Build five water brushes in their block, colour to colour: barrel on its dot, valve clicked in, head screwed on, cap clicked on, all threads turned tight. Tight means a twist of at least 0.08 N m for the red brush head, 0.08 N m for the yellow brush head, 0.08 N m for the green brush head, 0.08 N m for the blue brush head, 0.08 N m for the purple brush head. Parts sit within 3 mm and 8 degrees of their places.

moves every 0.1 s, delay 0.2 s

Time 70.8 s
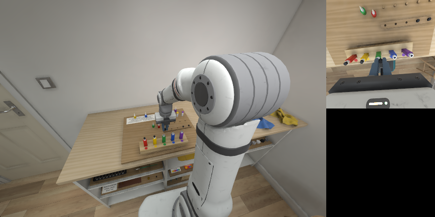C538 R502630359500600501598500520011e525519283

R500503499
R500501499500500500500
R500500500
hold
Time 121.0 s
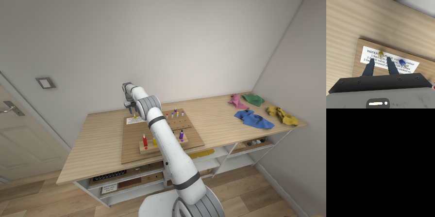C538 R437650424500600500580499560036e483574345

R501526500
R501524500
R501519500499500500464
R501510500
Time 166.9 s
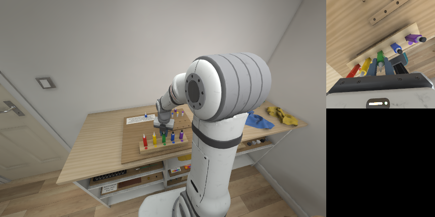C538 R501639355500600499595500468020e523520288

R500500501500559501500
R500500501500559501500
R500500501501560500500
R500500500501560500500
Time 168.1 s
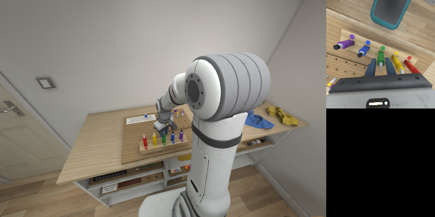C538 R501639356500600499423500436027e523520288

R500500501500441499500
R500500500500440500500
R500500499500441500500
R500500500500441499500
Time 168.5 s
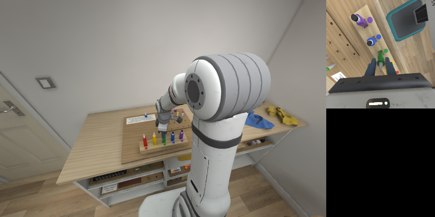C538 R501639355500600500496500400027e523520288

R500500500500441499500
R500499500500441500500
R500499500500441500500
R500500500500441499500
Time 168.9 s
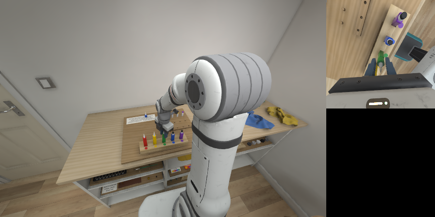C538 R501639355500600500567500426027e523520288

R500500500500441499500
R500500500500440499500
R500500500500440499500
R500500500500441499500
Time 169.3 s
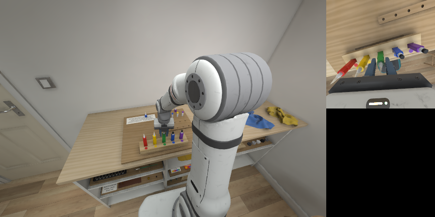C538 R501639355500600500599500516027e523520287

R500500500500441500500
R500500500500441500500
R500500500500441499500
R500500500500443499500
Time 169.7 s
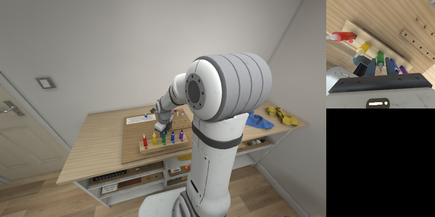C538 R500639355500600500559500581027e523520288

R500499500500453499500
R501499500500468500473
R500500500500493500500
R500500500500517500500
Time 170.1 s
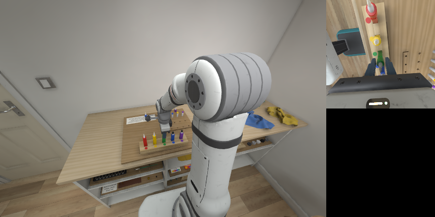C538 R500639355500600500476500597027e523520288

R500500500500536500500
R500500500500547500500
R500500500500552501500
R500500500500553501500
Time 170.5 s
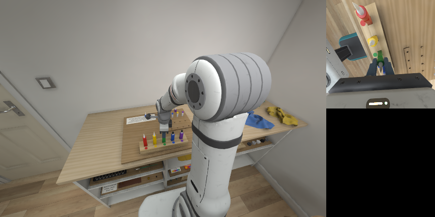C538 R501639355500600500508500600020e523520288

R500500500500553501500
R500500500500553500500
R500500500500553500500
R500500500500553501500
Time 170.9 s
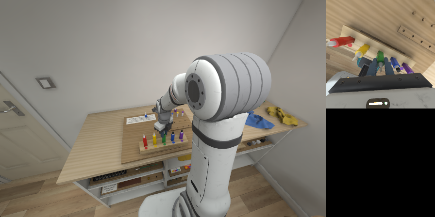C538 R501639355500600500576500565020e523520288

R500500500501553501500
R500500500501552500500
R499500501500545500500
R500500501500537501500
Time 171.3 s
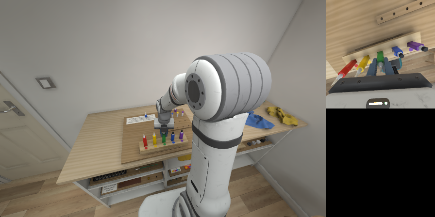C538 R501639355500600500600500491020e523520288

R500500500501529501500
R500500500501522500500
R500500500500519500500
R500500501500518500500
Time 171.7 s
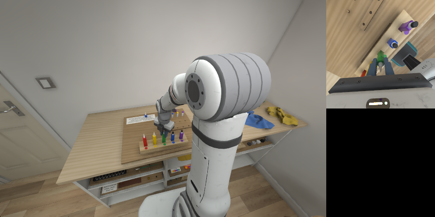C538 R501639355500600500584500446020e523520288

R500500500501518500500
R500500500501518500500
R500500501500518501500
R500500501500519501500
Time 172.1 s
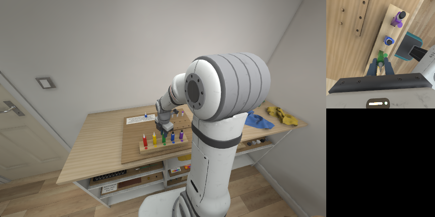C538 R501639355500600500563500422020e523520288

R500500500501519500500
R500500500501518500500
R500500500501513500500
R500500500500495500500
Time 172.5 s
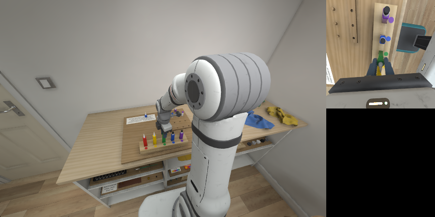C538 R501639355500600500542500409020e523520288

hold
hold
hold
hold
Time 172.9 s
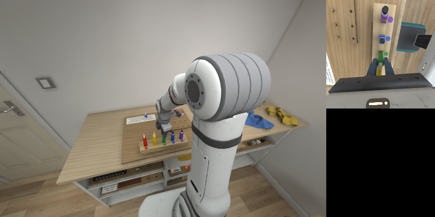C538 R501639355500600500540500408020e523520288

R500500500500500500510
hold
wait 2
R500496500500500500506
R500485500
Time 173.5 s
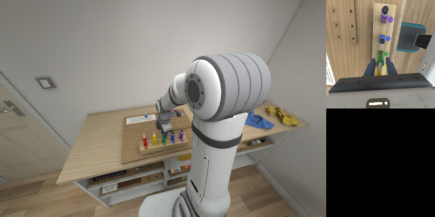C538 R501639355500600500540500408030e523520288

R499472502500498500500
R496458508500492500500
R491452520500484500500
R485459535500472500500
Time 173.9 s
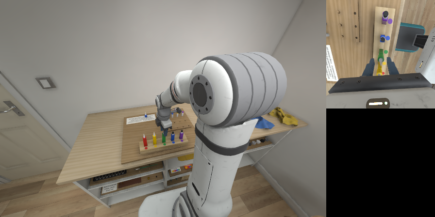C538 R500633356500600500541500409036e524519284

R479472548500463499500
R474485555499458499500
R472494557500455500500
R471501557500454500500
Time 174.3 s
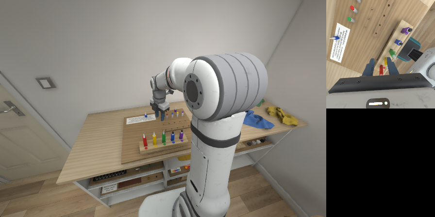C538 R494616370500600500572500431036e522520288

R471507556500454500500
R470515555500453500500
R470521552501451500500
R470527549501451500500
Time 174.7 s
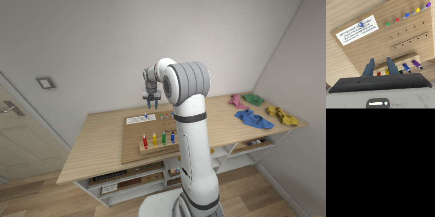C538 R480616397500600499600500501036e513529311

R471533546501452500500
R473541542501454500500
R477544534501460500500
R482544524501470500500
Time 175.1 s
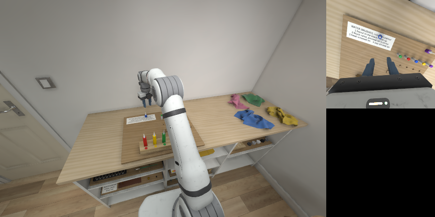C538 R468629418500600499574500567036e503546332

R489539515501480500500
R495530507501489500500
R498518503
R500508500
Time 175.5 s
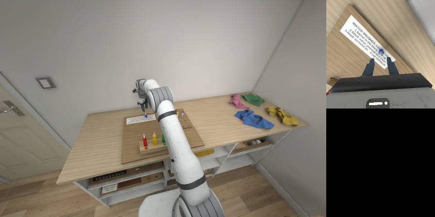C538 R461646427501600500542500591036e497562343

R500502500
hold
hold
hold
R500508500
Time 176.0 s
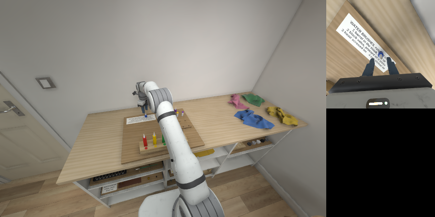C538 R460650427500600500540499592036e496565345

R500516500
R500523500
R500526500
R500524500
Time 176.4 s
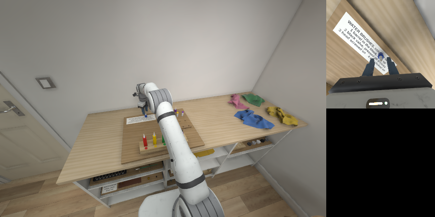C538 R460653427500600501540499591036e495566346

R500519500500500500464
R500511500
R500504500
hold
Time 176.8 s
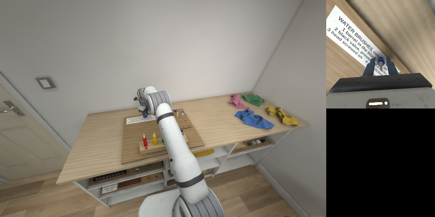C538 R460664427501600500540500591029e495570348

hold
hold
hold
R501489499500499500500
R504478498500497500500
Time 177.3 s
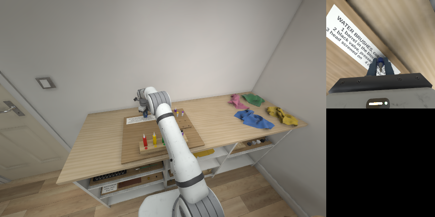C538 R460664427500600500540499591020e494570348

R514465491500489500500
R525459484499479500500
R534459477499471500500
R538464471500467500500
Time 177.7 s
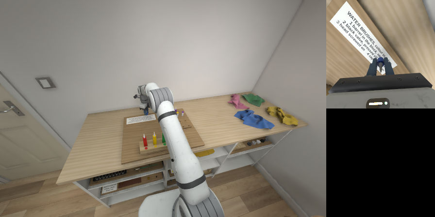C538 R465654425500600500529499596020e497564345

R539469466500466499500
R539473462500466499500
R538477459499466499500
R537479457499466499500
